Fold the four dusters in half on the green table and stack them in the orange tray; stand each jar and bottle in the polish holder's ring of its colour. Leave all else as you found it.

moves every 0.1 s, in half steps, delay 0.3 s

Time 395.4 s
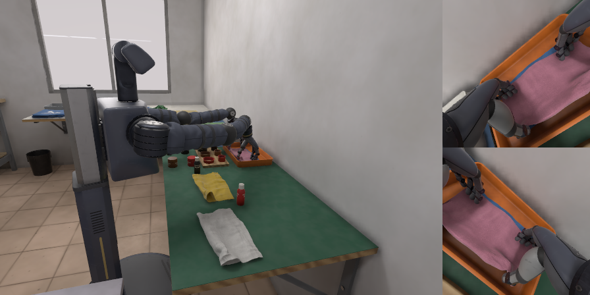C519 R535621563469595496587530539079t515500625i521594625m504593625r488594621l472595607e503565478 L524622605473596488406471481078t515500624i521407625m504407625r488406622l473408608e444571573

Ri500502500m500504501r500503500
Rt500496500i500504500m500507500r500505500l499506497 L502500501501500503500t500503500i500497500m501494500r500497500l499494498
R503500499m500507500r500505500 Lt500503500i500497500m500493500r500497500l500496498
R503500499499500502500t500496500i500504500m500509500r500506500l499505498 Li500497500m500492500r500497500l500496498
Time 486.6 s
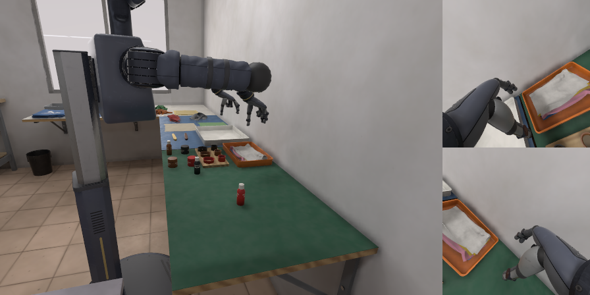C519 R541564530505600503588495547076t515504626i523595627m506595625r490540565l479539559e526507434 L507567606507600500405507470091t515505625i523399625m506400625r490460566l479461559e399509598

R484512430498502503500t500496498i500497499 L438522486501496503500t500493501i500504500m500504500l500499500
R483512427t500492498i500499499m500502500r500500501l500500501 L437522488498496503500t500482502i499509501m500509500r500500497l501499498
R486512426498500503500t500499499i500498499 L437520488498494503500t499500500i500499500m500501500r500500501l500499500
R486514426498502503500t500503500i500496500m500497500 L435522487501494503500t500490500i500505501m500506500r500500499l500500499
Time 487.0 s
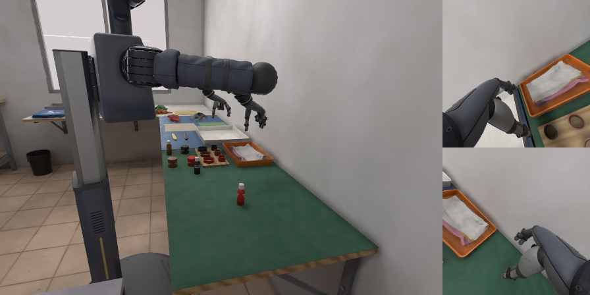C519 R536567512503600502589496546074t515503625i523593626m506591625r490540566l479539559e527507420 L492572604505600500406505466084t515502625i524404626m506403625r490460566l479461559e388510599

R485516428t500504500 L437522488501496503500t500510498i501499499m500498500r500500502l500500501
R485516428t500504500i500496500m500496500 L437524488500496504500t500505498i500501499m500501500
R485514431497500501500e485494435 L440526487498494503500t500507499i500496499m500501500
R487516432496502502500t500504500i500496500m500496500 L441526486499494502500t500492500i500502500m500508499r500500498l500500499
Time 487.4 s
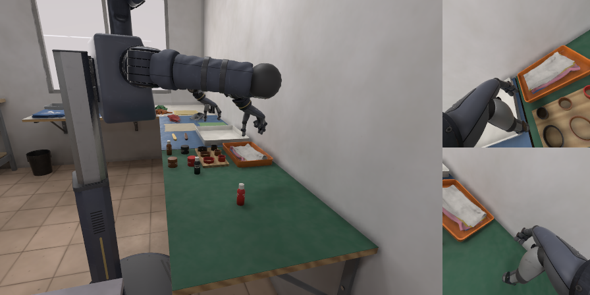C519 R533570498502600501589498545073t515502625i523589625m506589625r490540566l479539560e525509405 L480577601504600500407503463071t515494626i524407627m506408625r490460565l479461559e375511598

R488518435t500504500 L444526488501496503500t500498500i500502500m500501500r499500500l500500501
R487518436t500504500i500496500m500496500 L446528489t500493500i500505500m500503500r500500499l500500499
R485518440499500502500t500504500 L449528488499498502500t501483499i499510500m500507499r500499498l500500498
R486520442t500504500i500497500m501496500 L453528488t500503500i500499500m500499500r500500501l501500500
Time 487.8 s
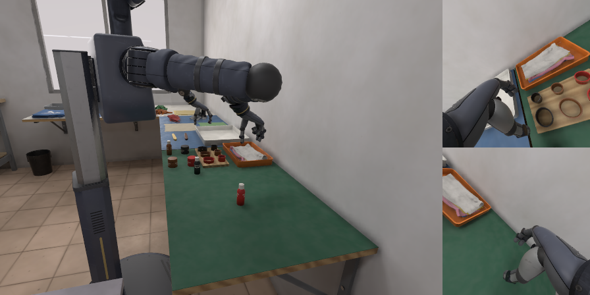C519 R530573483501600500590499544065t515506625i523585625m506585625r490540566l479539560e521509391 L466582598502600500409502459072t515496625i524407626m506412625r490460565l479461559e365510597

R487520448t500504500 L458530491499498502500t500506499i500498500
R488520451500502500500t500509499i500495500m500495499r500500499l500500499 L461530491r500500502l500500502
R488522453t500502500i500498500m500498500r501500500l501500500 L466530491l500500501
R486522457t500508499i500495500m500495499r500500499l500500499 L469532493t500501500
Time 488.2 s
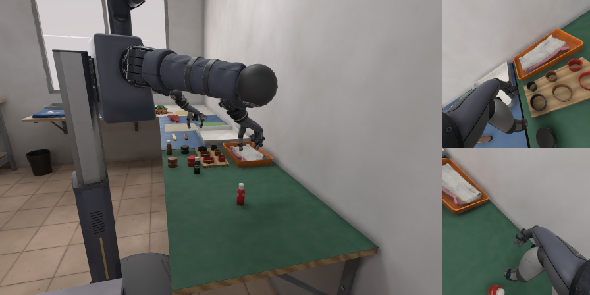C519 R527577469500600500590500544056t515511625i523582625m506581625r490540566l479539560e515510379 L455588596501600500409500458061t515489625i523412626m506414625r490460565l479461558e358510594

R489524461t501517497i500490499m500491498r500500497l500500498 L474534494
R488528465t500503500i500498500m500499500r499500500l500500501 L475536495
R488530469t499496501m500502501r500500501 L479536497
R490530473m500504502 L481534496
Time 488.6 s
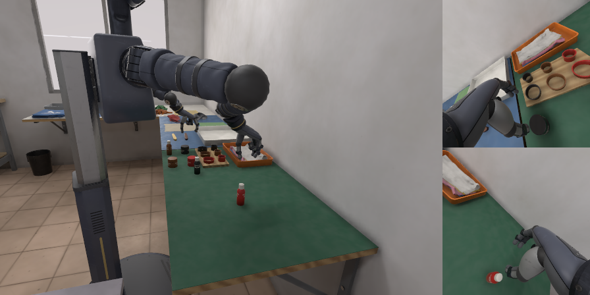C519 R524583458500600500590500543040t516521624i523576625m506575624r490540565l478539558e509510370 L447596594500600499410500457072t515497624i523410626m506410625r490460566l479461560e354510593

R491530476 L484532495
R492526479t500499500 L488528497
R496516488 L494516499
L497506498
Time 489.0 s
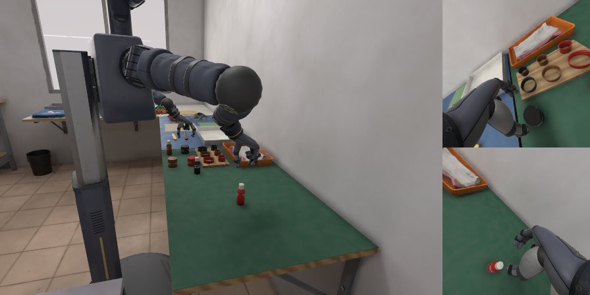C519 R522589453500600500590500543044t515518625i523576625m506577625r490540566l479539560e505511366 L443603593500600499410500457072t515497624i523410626m506410625r490460566l479461560e354512593

hold
hold
hold
hold
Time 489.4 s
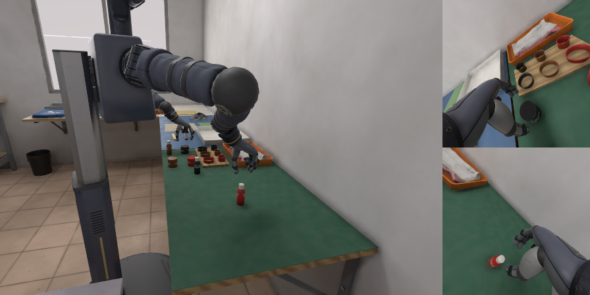C519 R521592451500600500590500543044t515518624i523576625m506577626r490540566l479539560e505511365 L442606593500600499410500457072t515497624i523410626m506410625r490460566l479461560e354512593

L500508500
L500516500
L502524501e516508505
L501528503e518506506
L502530501
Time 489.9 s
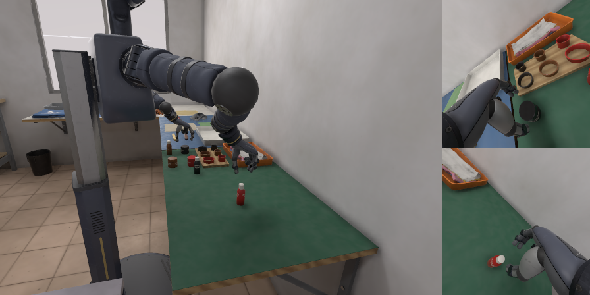C519 R521592451500600500590500543044t515518624i523576625m506577626r490540566l479539560e505511365 L442609593500600499410500457072t515497624i523410626m506410625r490460566l479461560e355513593

L500532500
R498500499 L498530499
L500526500
L500524500
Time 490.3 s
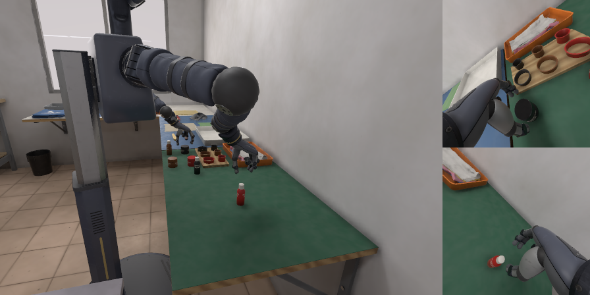C519 R521592451500600500590500543044t515518624i523576625m506577626r490540566l479539560e505511365 L442615593500600499410500457072t515497624i523410626m506410625r490460566l479461560e358516594

L500520500
L500512500
hold
hold
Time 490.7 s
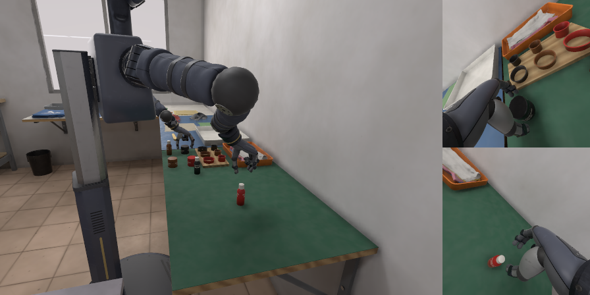C519 R521591451500600500590500543044t515518624i523576625m506577626r490540566l479539560e505511365 L442620593500600499410500457072t515497624i523410626m506410625r490460566l479461560e361519594

hold
Lt500495500i500504500m500505500
hold
Lm500505500
Lt500496500i500504500m500505500
Lt500496500i500504500m500505500
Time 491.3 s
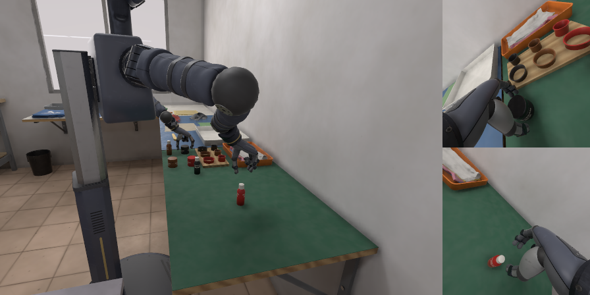C519 R521591451500600500590500543044t515518624i523576625m506577626r490540566l479539560e505511365 L442621593500600499410500457066t515494624i523413626m506413625r490460566l479461560e361519594

Lt500496500i500504500m500505500
Lt500496500i500504500m500505500
Lt500496500i500505500m500505500
Lt500496500m500505500
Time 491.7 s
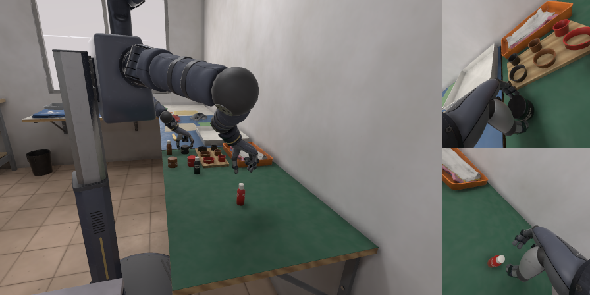C519 R521591451500600500590500543044t515518624i523576625m506577626r490540566l479539560e505511365 L442621593500600499410500457057t515489624i523417626m506419625r490460566l479461560e361519594

Lt500496500i500505500m500505500
Lt500501500i500505500m501500500
Li500506500
Lt500495499i500502499m500503499
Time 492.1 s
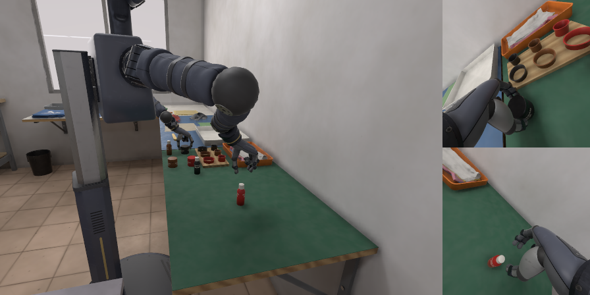C519 R521591451500600500590500543044t515518624i523576625m506577626r490540566l479539560e505511365 L442621593500600499410500457048t515486625i524423626m506424626r490460566l479461560e361519594

Lt501484498i500504499m499507498r500500497l500500498
Lt502476496i499508498m499511497
Lt502477496i499510498r500500497l501500497
Lt501477496i499511498m500512497r500500497l501499497
Lt501478496i499512498r500500497
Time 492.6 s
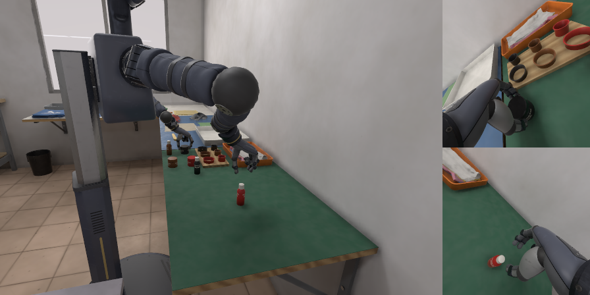C519 R521591451500600500590500543044t515518624i523576625m506577626r490540566l479539560e505511365 L442621593500600499410500457046t515485624i524424625m506425625r490460565l479461559e361519594

Li499511498r500500497l500500498
Lr500500497l500500498
hold
L500494500r500499497l500499498
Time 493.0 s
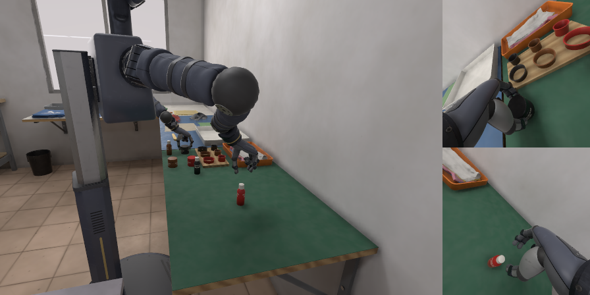C519 R521591451500600500590500543044t515518624i523576625m506577626r490540566l479539560e505511365 L442621593500600499410500457045t515484624i524424625m506425625r490460561l479460555e361519594

L500484500
L498476499
L498474499r499499498l500499498
L503474499
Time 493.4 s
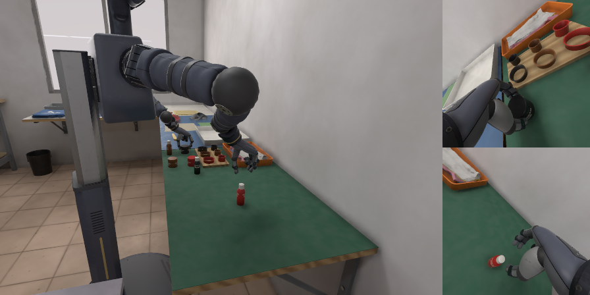C519 R521591451500600500590500543044t515518624i523576625m506577626r490540566l479539560e505511365 L442619593500600499410500457045t515485624i524424625m506425625r490459558l479459553e360518594

L509474501
L520476502
L529478506
L537480508
